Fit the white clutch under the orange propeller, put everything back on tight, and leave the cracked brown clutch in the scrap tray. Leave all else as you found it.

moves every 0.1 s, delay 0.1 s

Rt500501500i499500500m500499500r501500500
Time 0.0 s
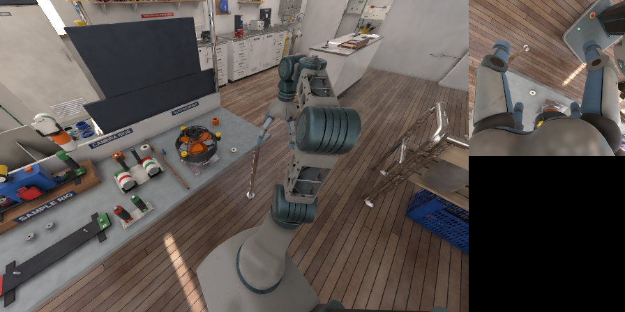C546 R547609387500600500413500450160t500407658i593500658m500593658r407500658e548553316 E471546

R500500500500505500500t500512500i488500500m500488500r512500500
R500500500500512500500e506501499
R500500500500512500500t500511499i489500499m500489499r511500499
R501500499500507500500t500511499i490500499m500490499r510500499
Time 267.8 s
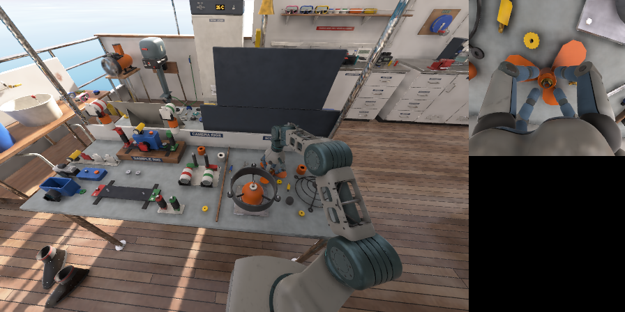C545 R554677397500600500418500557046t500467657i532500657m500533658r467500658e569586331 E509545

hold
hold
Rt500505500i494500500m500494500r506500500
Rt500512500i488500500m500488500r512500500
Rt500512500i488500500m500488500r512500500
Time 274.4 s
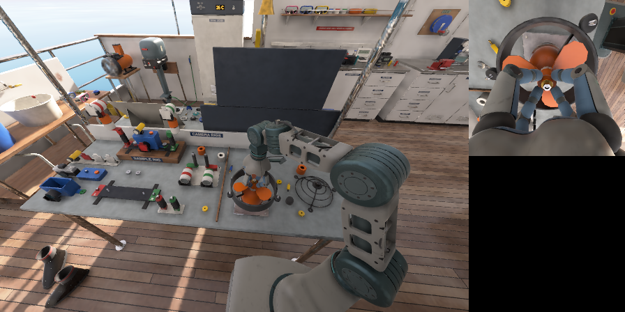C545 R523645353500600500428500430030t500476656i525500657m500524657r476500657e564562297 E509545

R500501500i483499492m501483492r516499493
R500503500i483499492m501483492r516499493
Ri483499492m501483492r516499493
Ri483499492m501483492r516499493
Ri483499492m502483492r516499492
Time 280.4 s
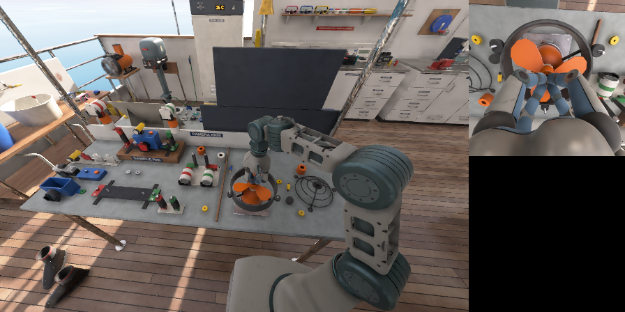C545 R522641353500600500440500580009t500486658i513500658m500514658r486500658e565562296 E509545

R499502499500562500500i499500500e498504499
R499503499499562500500m500497499r503500499
R499503499499561501500
R500503500500561501500m500496499
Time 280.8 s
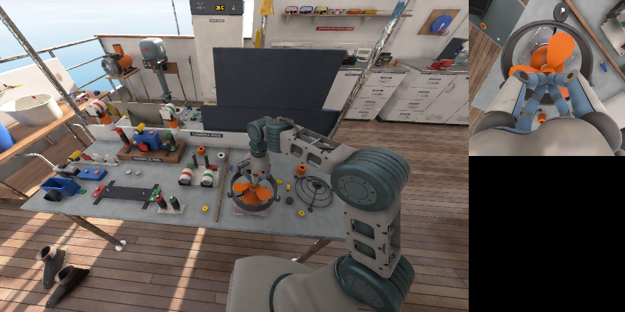C545 R522641353500600500525500597009t500487658i514500658m500515658r486500658e564563296 E509545

R500502499500561500500t500502499r504500498
R499502499499562500500m500495498e499504500
R500503499499562500500i498500499
R500502499500561500500m500494498
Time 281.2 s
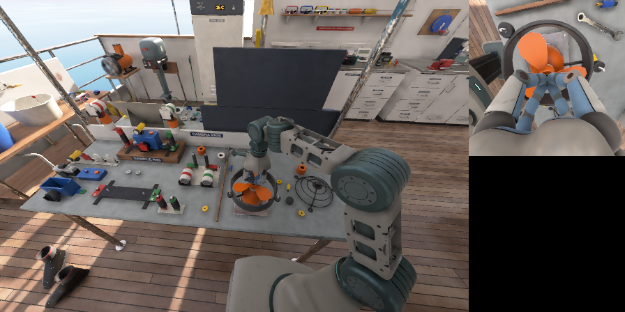C545 R522641353500600500591500541009t500487657i514500658m500515658r486500658e564563295 E509545

R500503499500561500500i497500499m500494498
R500503499500558500500r503500499
R500502499500537500500m500493498
R499502499499514500500i496500498m500493497
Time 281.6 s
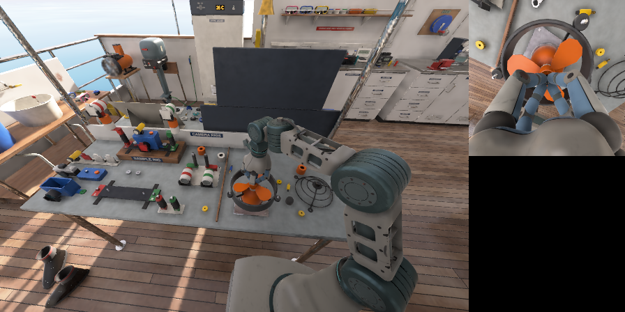C545 R522641353500600501592500460008t500487658i514500658m500514658r487500657e564563295 E509545

Re499505500
hold
R499503499500500500500i496500498m500493496
Ri495500498
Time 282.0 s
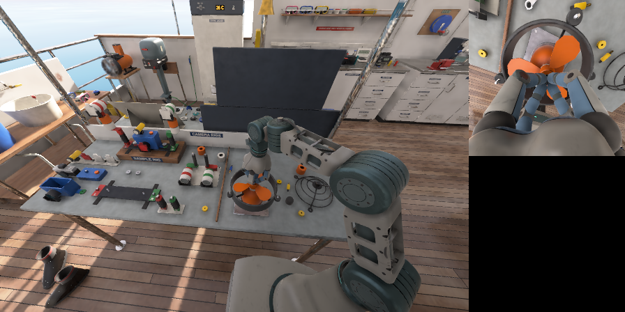C545 R522641353500600500589500455008t500487658i514500658m500514658r487500658e564564295 E509545

R500501499
R500497499i495500498
R500493499500496500500t500502498m500493496
R499493499500475500500
R500497500500453500500t500499500i499500499m500499500r500500499
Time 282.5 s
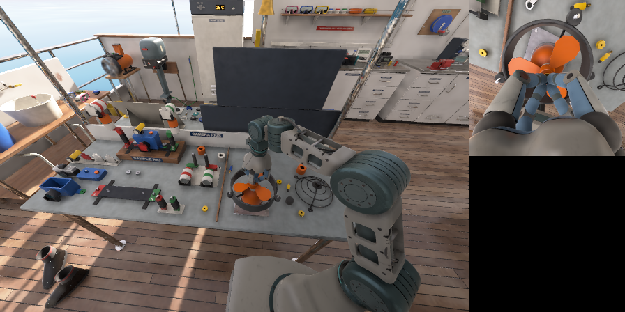C545 R522640352500600500590500457004t500488657i512500657m500511656r488500657e564564294 E509545

R500500501500442500500i501500500m500502501r499500500
R500500500500439500500m500502501
R500500500500439500500t500500501
R500500500500439500500e500501500
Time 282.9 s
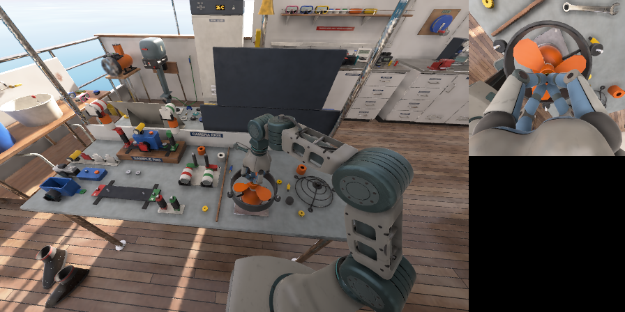C545 R522639353500600500595500532006t500487657i513500658m500512657r487500657e565563295 E509545

R500500500500439500500
R500500499500439500500
R500500500500439500500
R500500501500439500500
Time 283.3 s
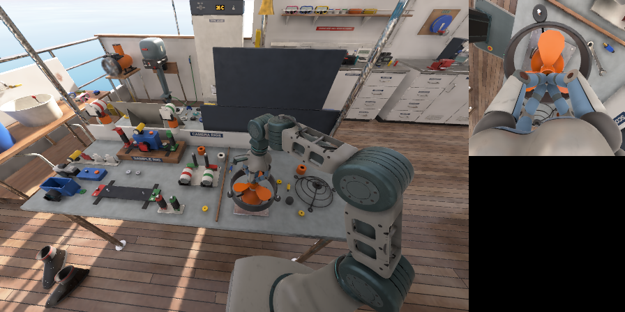C545 R522639352499600500534500594007t500487658i513500658m500513657r487500657e565562295 E509545

R500500500500439500500
R500500500501439500500e499501500
R500500500501439500500
R500500499500439500500
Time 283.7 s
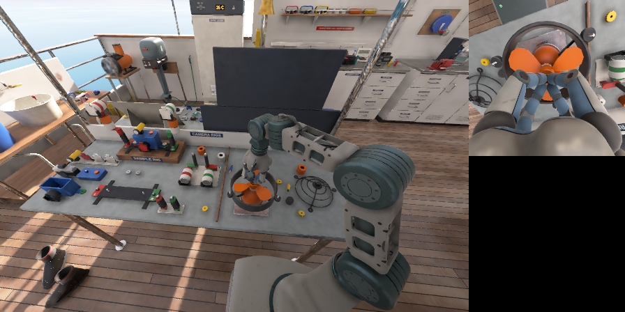C545 R522639352499600500448500586007t500487658i513500658m500513657r487500657e565561295 E509545

R500500500500439499500
R500500501500439499500
R500499500501439500500
R500500500500439500500e500501499
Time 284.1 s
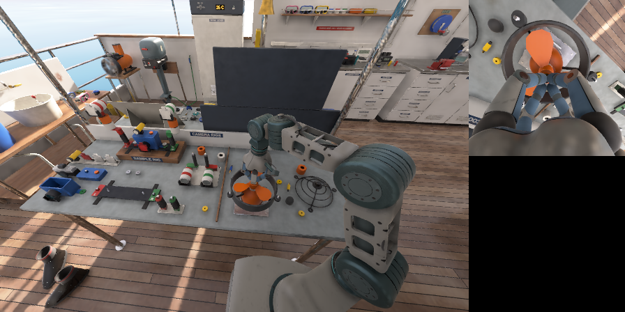C545 R522639353500600500401500513007t500487658i513500658m500513657r487500657e565561296 E509545

R500500500500439500500
R500500499500439500500
R500500500501439500500
R500500500501439500500
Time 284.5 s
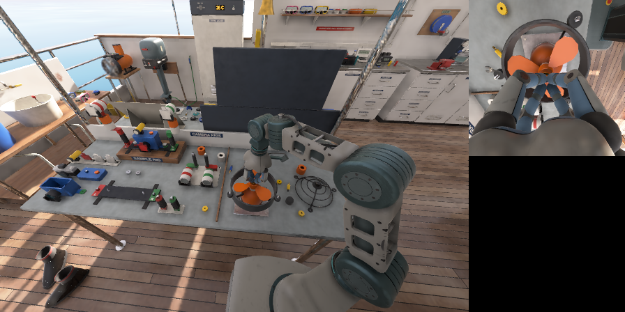C545 R522639353500600500427499431007t500487658i513500658m500513657r487500657e565561296 E509545

R500500500500439500500
R500501500500443500500e499503501
R500506500500464500500
R500509499500490500500
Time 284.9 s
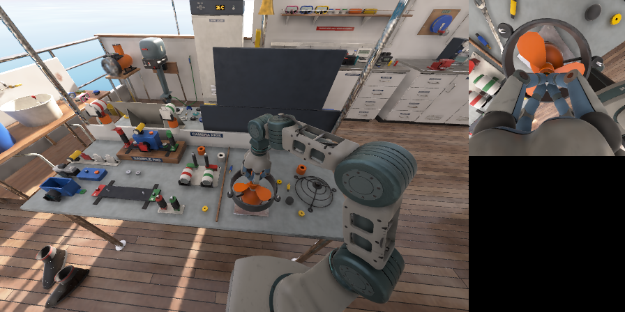C545 R522639353500600500506500400007t500487658i513500658m500513657r487500657e565560296 E509545

R500507500500522500500
R500504500500547500500
R500504499500560500500
R500504499499562500500
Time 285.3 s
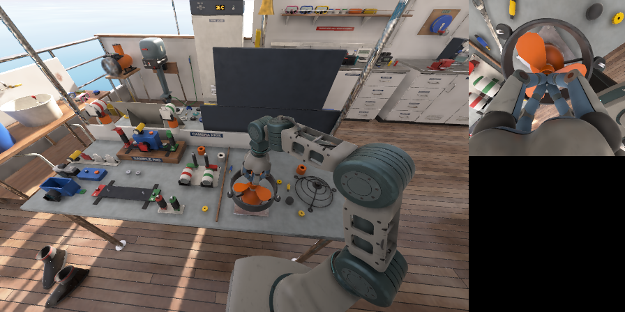C545 R522641353499600500485500401008t500487658i513500657m500513657r487500657e565561296 E509545

R500504499499562500500t500501499i499500500
R500504499499562500500e499504500
R500503499499562500500e499505499
R500503499499562500500
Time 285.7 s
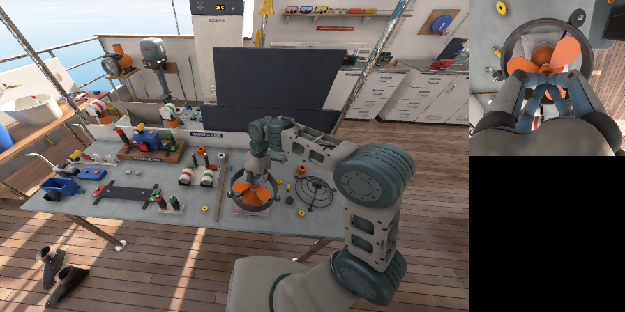C545 R522641353499600501414500450008t500486657i513500657m500513657r487500657e565561296 E509545

R499503499499563500500m500499500r501500500
R499503499499563500500m500499501
R500503499499562500500t500502500
R500503499500562500500e499504499
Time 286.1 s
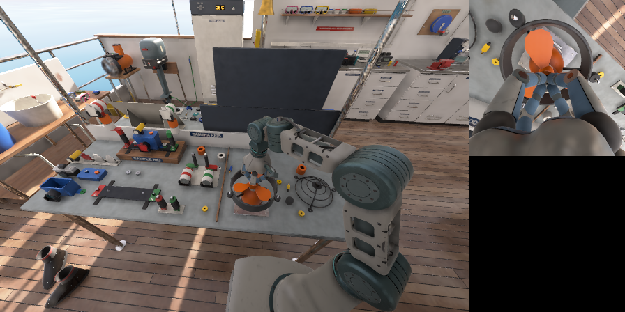C545 R522641353500600500407500536008t500486657i513500658m500513658r485500658e565562296 E509545

R500503499500562500500r503500499
R500503499499562500500t500503499
R500503499499562500500m500498499r504500499
R500503499499562500500m500497498
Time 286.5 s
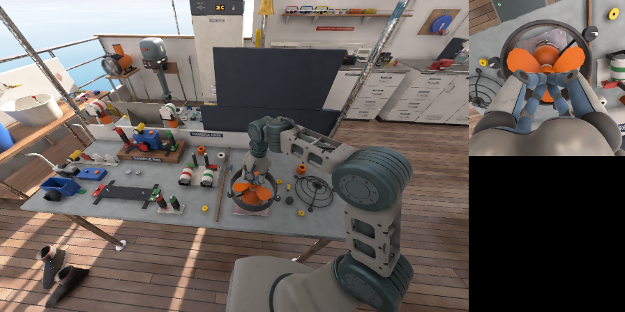C545 R522641353500600501469500595009t500487658i513500658m500514659r485500658e564562296 E509545

R500503499500562500500
R500503499500562500500r504500498e500504497
R499503499500562501500m500496498r505500498
R500503499500562501500
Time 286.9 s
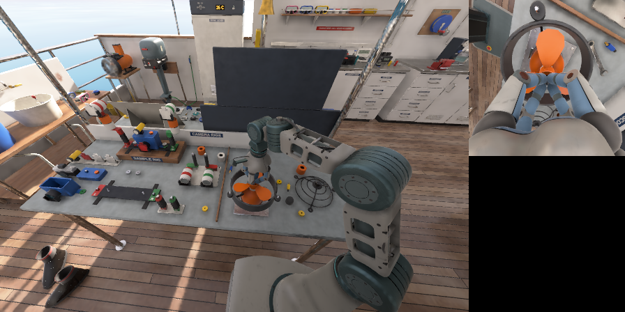C545 R522641353500600500555499584009t500487658i513500658m500515658r486500658e564563295 E509545

R500503499499562500500t500501499
R500503499499563500500i498500499m500495497r505500498
R500503500500563500500i497500499m500494497e499503499
R500501499500558500500r504500498
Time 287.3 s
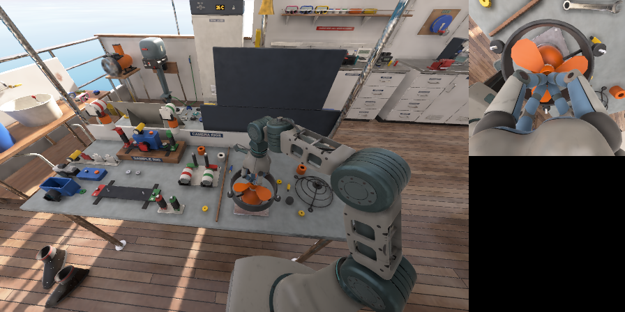C545 R522641353500600500600500509008t500488657i515500658m500515658r487500658e564563295 E509545

R500497499500537500500m500494497
R500493500500511500500i495500498
R500494500500479500500
R500497500500453500500t500499500i498500499m500500501r500500499
